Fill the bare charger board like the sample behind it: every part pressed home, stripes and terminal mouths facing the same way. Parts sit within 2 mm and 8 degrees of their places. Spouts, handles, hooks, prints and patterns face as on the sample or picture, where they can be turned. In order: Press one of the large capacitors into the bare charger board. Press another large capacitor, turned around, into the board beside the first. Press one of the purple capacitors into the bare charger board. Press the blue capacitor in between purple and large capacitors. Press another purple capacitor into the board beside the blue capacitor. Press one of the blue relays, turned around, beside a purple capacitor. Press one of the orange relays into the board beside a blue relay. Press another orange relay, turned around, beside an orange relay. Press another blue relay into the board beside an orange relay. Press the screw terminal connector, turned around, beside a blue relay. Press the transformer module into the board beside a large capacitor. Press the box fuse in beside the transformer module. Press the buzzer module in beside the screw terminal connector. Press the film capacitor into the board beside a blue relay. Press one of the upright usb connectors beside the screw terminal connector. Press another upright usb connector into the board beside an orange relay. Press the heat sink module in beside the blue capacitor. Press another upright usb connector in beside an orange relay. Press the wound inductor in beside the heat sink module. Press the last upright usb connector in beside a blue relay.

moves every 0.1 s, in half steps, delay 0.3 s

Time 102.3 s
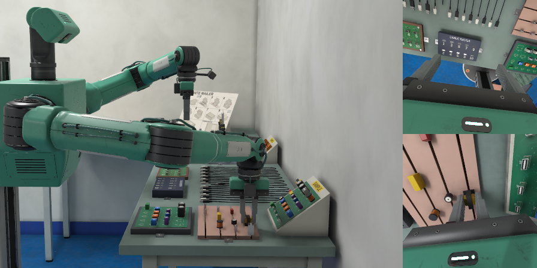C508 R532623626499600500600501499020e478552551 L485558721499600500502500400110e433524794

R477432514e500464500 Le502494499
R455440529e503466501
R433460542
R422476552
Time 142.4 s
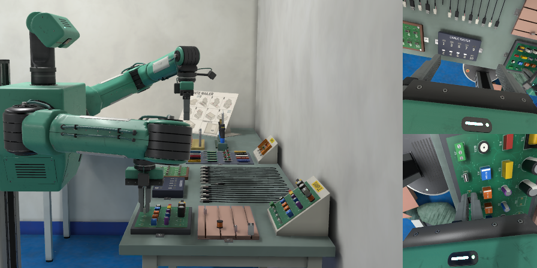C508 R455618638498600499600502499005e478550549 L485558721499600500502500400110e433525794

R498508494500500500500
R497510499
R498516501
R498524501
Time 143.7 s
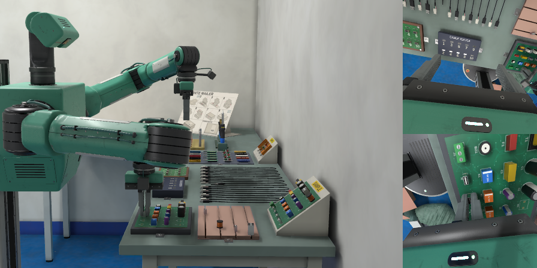C508 R455621639499600500600501500008e478552549 L485558721499600500502500400110e433526794

hold
hold
hold
R497484499
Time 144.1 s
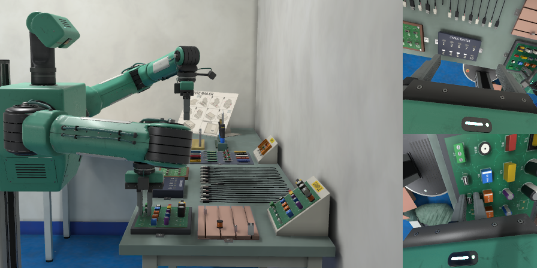C508 R455621639499600500600501500014e478552549 L485558721499600500502500400110e433525794

R499468498
R509458495
R524458488502500499509
R554472473e481474458
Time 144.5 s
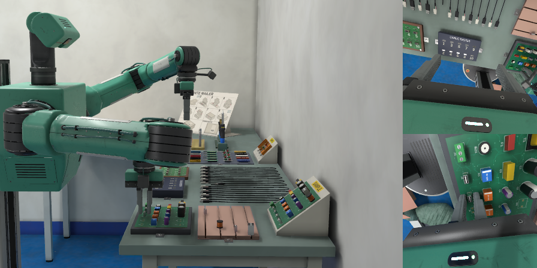C508 R455618639499600500600501500014e478550549 L485558721499600500502500400110e433525794

R582488462
R593498456
R595500456500502500500
R593498456
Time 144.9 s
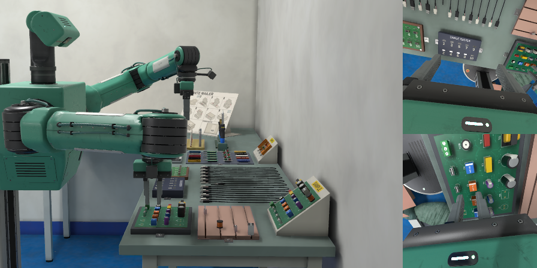C508 R464611635500600500600500500023e475545544 L485557721499600500502500400110e433525794

R593498456
R596498457
R594498458499502498500e494498494
R595498456e499496498 Le503504497
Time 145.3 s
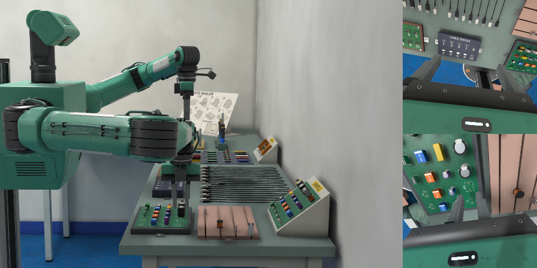C508 R485612626499600501600501499023e471545534 L485558721499600500502500400110e433525794

R595498456e500498500
R596496457500502500500
R592500459
R587502462
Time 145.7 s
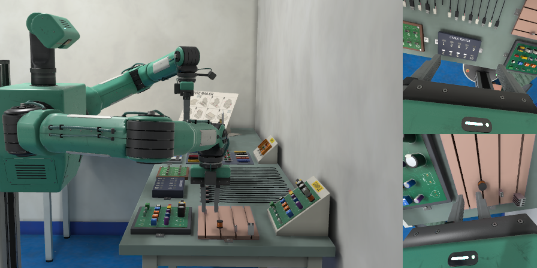C508 R509611616499600501600501498023e469545532 L485557721499600500502500400110e433525794

R577506465
R549514476
R523518486
R505512496
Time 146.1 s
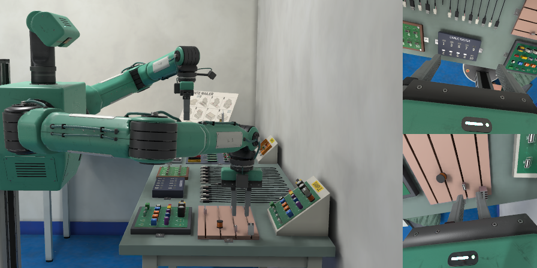C508 R527612609498600501600502497023e470546534 L485558721499600500502500400110e433525794

R500502500499502498500
hold
hold
hold
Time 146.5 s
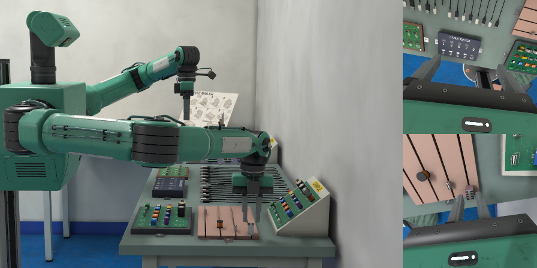C508 R532615606499600501600501497023e471548535 L485558721499600500502500400110e433525794

hold
R497508499500498500500
R497518499
R497524499
R498522501e504506507
R498516501
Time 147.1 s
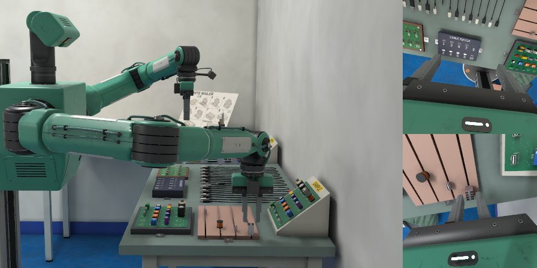C508 R532617606499600500600501497023e471549536 L485558721499600500502500400110e433525794

R497510499
hold
hold
R498498501500500500476
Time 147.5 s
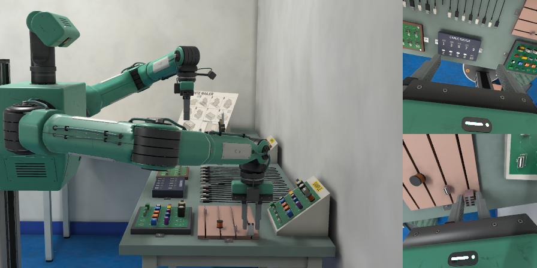C508 R532621607499600500600501497023e472550536 L485558721499600500502500400110e433525794

hold
hold
hold
hold
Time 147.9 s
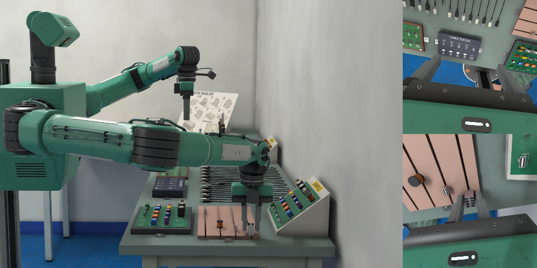C508 R532622607499600500600501497015e472551536 L485558721499600500502500400110e433525794

hold
R497484499
R492468500
R470456511
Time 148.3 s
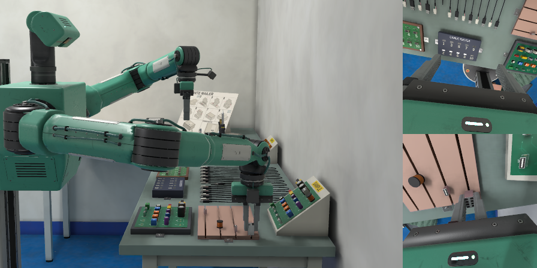C508 R532622607499600500600501497015e472551536 L485558721499600500502500400110e433525794

R445454526
R423468537
R406486542500498500500e496490493
R399496544e497490497 Le504502499
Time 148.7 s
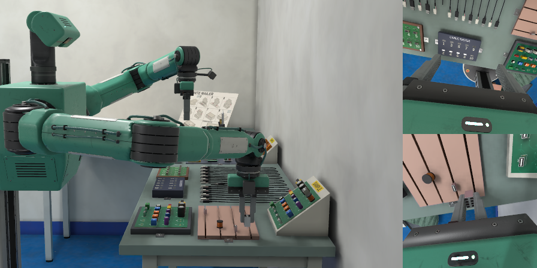C508 R526614609499600500600501497015e470547534 L485558721499600500502500400110e433525794

R397498547e500498500
R399502546e504502507
R402500548501498502500
R407506544
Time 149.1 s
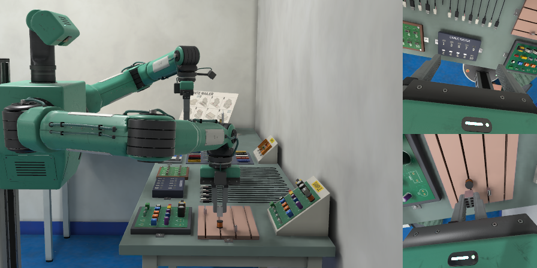C508 R505612618500600500600500498015e469545532 L485558721499600500502500400110e433525794

R418512538
R446520523
R476524510
R492516502
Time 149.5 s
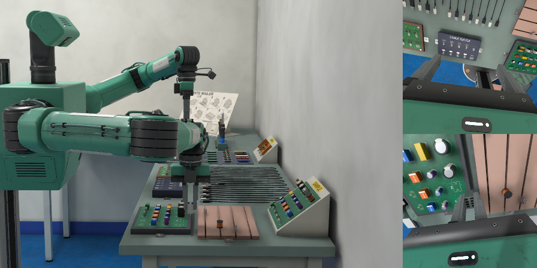C508 R487613627499600500600501499015e471545535 L485558721499600500502500400110e433525794

hold
hold
hold
R499504496
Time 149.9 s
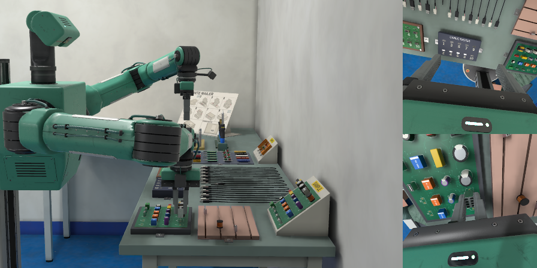C508 R482617629499600500600501499015e472548537 L485558721499600500502500400110e433525794

R499508496
R499508496
R497508497
R497512499
R497516503
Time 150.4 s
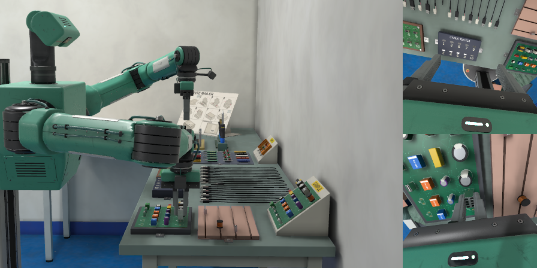C508 R482618629499600500600501499015e472549537 L485558721499600500502500400110e433525794

R498522501e504504505
R497524499e501508502 Le504504499
R497526499
hold
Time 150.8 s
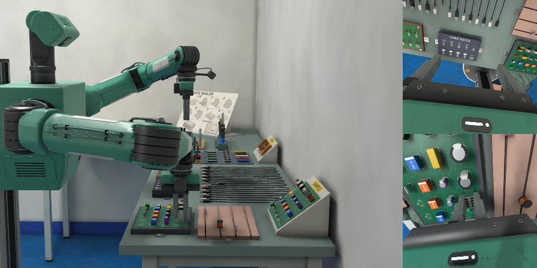C508 R482619629499600500600501499015e472549537 L485558720499600500502500400110e433525794

hold
hold
R497512499500500500500
R497500499500500500510
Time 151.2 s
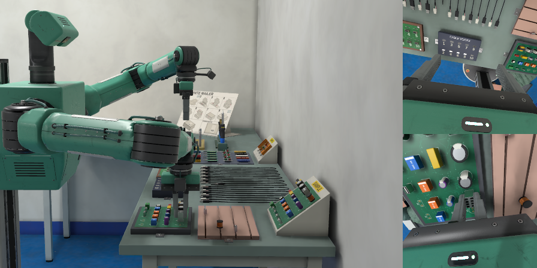C508 R482619629499600500600501499015e472549537 L485558721499600500502500400110e433525794

R497498499500500500509
hold
hold
R497496499
hold
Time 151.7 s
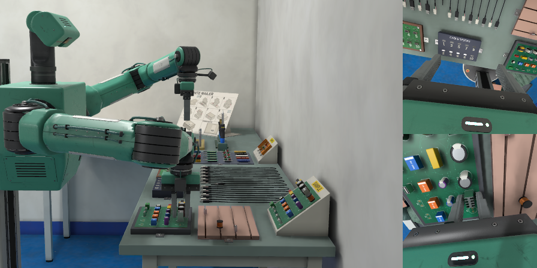C508 R482620629499600500600501499024e472549537 L485558721499600500502500400110e433525794

hold
hold
R497484499
R498468501
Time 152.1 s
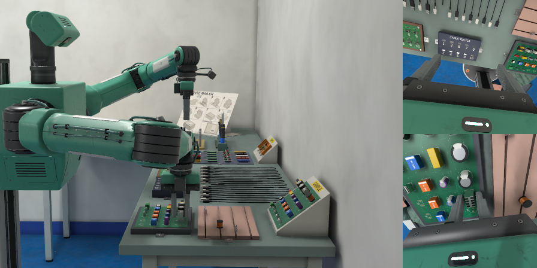C508 R482619629499600500600501499024e472549537 L485558721499600500502500400110e433525794

R502456506
R509454514500498500491
R531466539500492500500
R551484562500488500500e533492565
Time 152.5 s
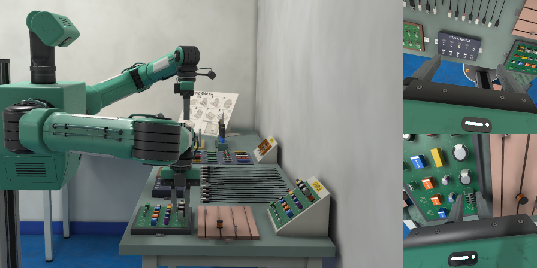C508 R482614629499600500600501499024e472546537 L485558721499600500502500400110e433525794

R559498576500486500500e536494583
R559506576500486500500
R549524562500488500500
R537538545502490499500
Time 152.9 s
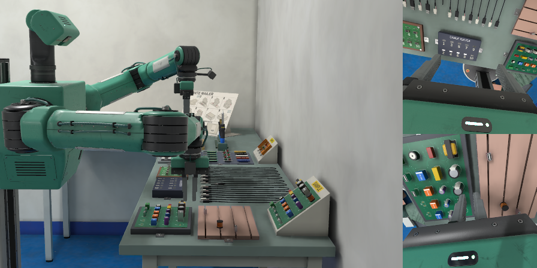C508 R492609641499600500600501507015e478543549 L485558721499600500503500400110e433525794

R520542523
R506532506
R500516500
hold
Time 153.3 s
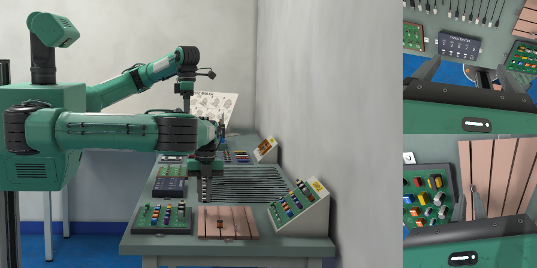C508 R500616652498600500599502514015e482548561 L485558721499600500502500400110e433526794

hold
hold
R497508499
R497516499499498498500
R497518499
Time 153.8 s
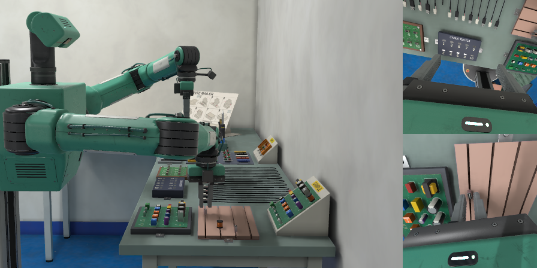C508 R500619653499600500599501514015e482550561 L485558721499600500502500400110e433526794

R497514499
hold
hold
R497498499500500500485
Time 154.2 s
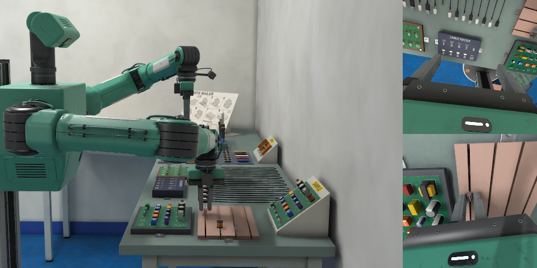C508 R500622653499600500599501514015e482552562 L485558721499600500502500400110e433526794

hold
hold
hold
hold
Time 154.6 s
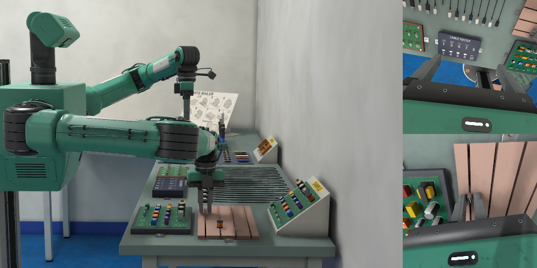C508 R500623653499600500599501514006e482552562 L485558721499600500502500400110e433526794

hold
R499492498
R499486498
R497478499
R495470497
R487456492500502500500e500476492
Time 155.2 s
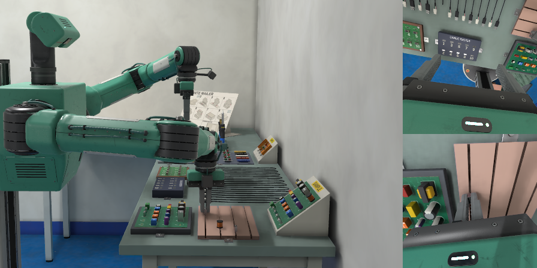C508 R500622653499600500599501514005e482551562 L485558721499600500502500400110e433526794

R472448486500504500500e495468485
R450454476500504500500e491472471
R430468463500506500500e486486456
R415480457501508502500e483490453
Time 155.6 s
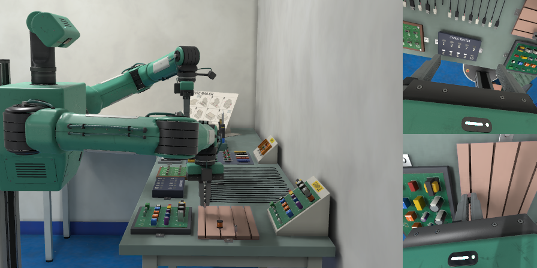C508 R499616652499600500599501514005e482548561 L485558721499600500502500400110e433525794

R408494455501508502500e482496457
R408500455499508503500e482498457
R410498455498508501500
R408504455500508500500
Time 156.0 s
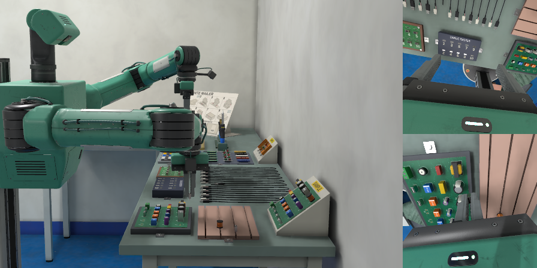C508 R483608644500600500600500509005e478543549 L485558721499600500502500400110e433526794

R411508457501508502500
R425524463499506503500
R445540471499504503500
R470540484
